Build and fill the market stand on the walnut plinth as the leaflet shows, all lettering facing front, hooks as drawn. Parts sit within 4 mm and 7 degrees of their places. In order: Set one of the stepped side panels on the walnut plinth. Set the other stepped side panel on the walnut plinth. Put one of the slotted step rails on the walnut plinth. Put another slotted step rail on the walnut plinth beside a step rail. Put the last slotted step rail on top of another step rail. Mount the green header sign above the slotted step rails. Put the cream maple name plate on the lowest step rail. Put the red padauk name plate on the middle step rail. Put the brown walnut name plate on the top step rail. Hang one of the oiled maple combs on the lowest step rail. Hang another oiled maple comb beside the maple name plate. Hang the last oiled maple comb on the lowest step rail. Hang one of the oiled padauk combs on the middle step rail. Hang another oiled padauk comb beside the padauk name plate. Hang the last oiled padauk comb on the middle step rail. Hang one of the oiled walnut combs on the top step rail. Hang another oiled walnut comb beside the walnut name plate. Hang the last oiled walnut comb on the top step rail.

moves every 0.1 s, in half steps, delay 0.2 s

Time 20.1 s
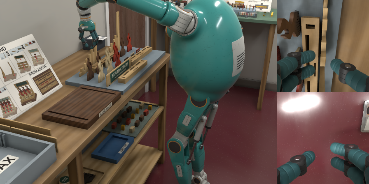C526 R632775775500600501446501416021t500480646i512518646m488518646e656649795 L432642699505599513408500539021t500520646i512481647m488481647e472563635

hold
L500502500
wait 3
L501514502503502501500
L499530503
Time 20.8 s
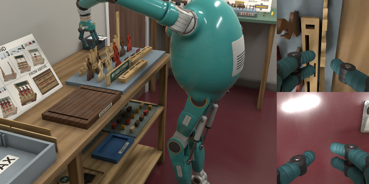C526 R632775775500600501446501416021t500480646i512518646m488518646e656649795 L432642699505599513408500539021t500520646i512481647m488481647e472563635

L498546501
L498552501
L500548500
L502536499
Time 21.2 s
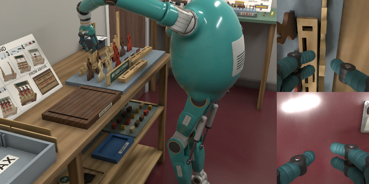C526 R632776775500600501446501416021t500480646i512518646m488518646e656649795 L431651700505599514408499539021t500520646i512481647m488481647e470567636

L502518499
hold
hold
Lt500495500i500505500m500505500
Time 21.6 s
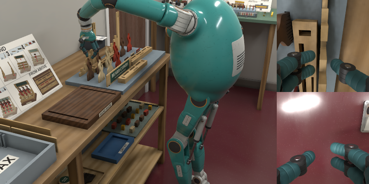C526 R632775775500600501446501416021t500480646i512518646m488518646e656649795 L432656699505599514408499539021t500520646i512481647m488481647e469569636

hold
Lt500494500i500505500m500505500
Lt500495500i500505500m500505500
Lt500495500i500505500m500505500
Lt500495500i500505500m500505500
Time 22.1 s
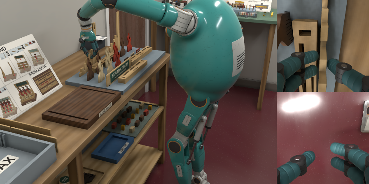C526 R632775775500600501446501416021t500480646i512518646m488518646e656649795 L432656699505599514408499539009t500513646i512487647m488487647e469569636

Lt500498499i500501499m500501499
Lt500490496i500507497m500507497
L500502500t500482491i500514494m500513494
Lt500477487i500518492m500518492
L500492500i500518491
L500478500i500519492m500518492
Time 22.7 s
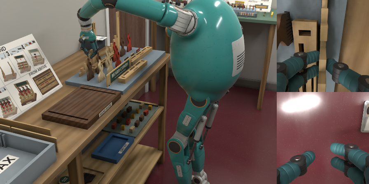C526 R632775775500600501446501416021t500480646i512518646m488518646e656649795 L432656699505599514408499539004t500510645i512489647m488489646e469569636

L500460500i500519491e509478496
L499444498e512472493
L497442477500492500500e515474474
L493450442500482500500e522478448
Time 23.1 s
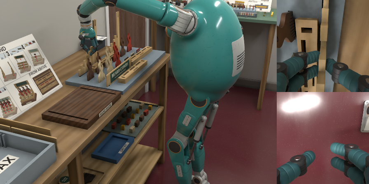C526 R632775775500600501446501416021t500480646i512518646m488518646e656649795 L432648699505599514408499539003t500510645i512489646m488490646e471565635

L491462415500472500500e523492425
L490480402499468498500e524508417
L490494396498466496500e525516418
L488492397501466497500e529518419
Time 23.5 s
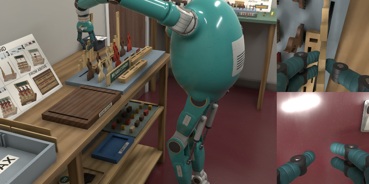C526 R632776775500600501446501416021t500480646i512518646m488518646e656649795 L430640683502599514402499522003t500510645i512489646m488490646e476563620

L488494397499464498500e531522424
L490492396499464498500e535516432
L488490397500466500500
L490496396499466498500
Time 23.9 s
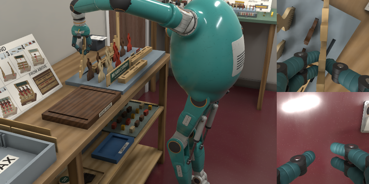C526 R632775775500600501446501416021t500480646i512518646m488518646e656649795 L427638660500599516400501495003t500509645i512490646m488490646e483567604

L488492397499466498500
L488492397499466498500
L488492397499466498500
L488492397499464498500
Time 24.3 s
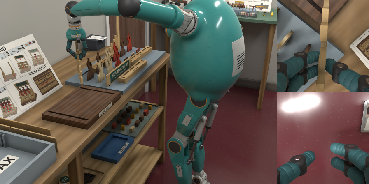C526 R632775775500600501446501416021t500480646i512518646m488518646e656649795 L424637637497599515405502469003t500509645i512489646m488490646e490571592

L488492397499464498500
L490494396499466498500
L488496399500466500500
L488502397500466500500
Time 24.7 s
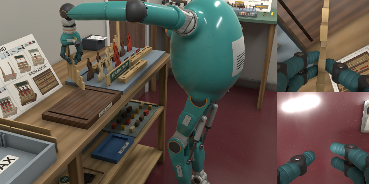C526 R632775775500600501446501416021t500480646i512518646m488518646e656649795 L421636614495599514417504445003t500509645i512489646m488489646e496574586

L488508399499466498500
L488514399499466498500
L488520399497466499500
L488526399497466499500
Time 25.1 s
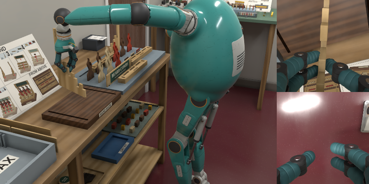C526 R632775775500600501446501416021t500480646i512518646m488518646e656649795 L419638592492599513434505425003t500509645i512489646m488489647e498576584

L489528405499468498500
L488530412500470500500
L490530433498476501500t500479489m500519491
L495532461498486501500e480524508
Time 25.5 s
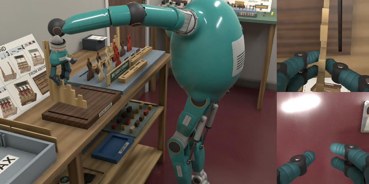C526 R632775775500600501446501416021t500480646i512518646m488518646e656649795 L416644571491599511454506411003t500509645i512489646m488489647e492577588

L498526486
L500512496
hold
hold
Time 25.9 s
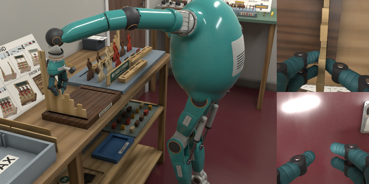C526 R632775775500600501446501416021t500480646i512518646m488518646e656649795 L415649565490599510460505409003t500510645i512490646m488490646e489581590

hold
L506504498499498498500
L511506495501498497500
L511506495
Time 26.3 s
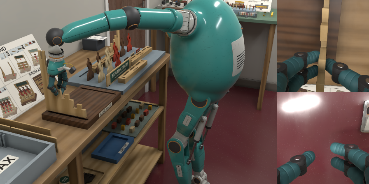C526 R632775775500600501446501416021t500480646i512518646m488518646e656649795 L416649565490599510460505408003t500510645i512490646m488490646e489581590

L506506498
L499504498
L497502499
L499502498
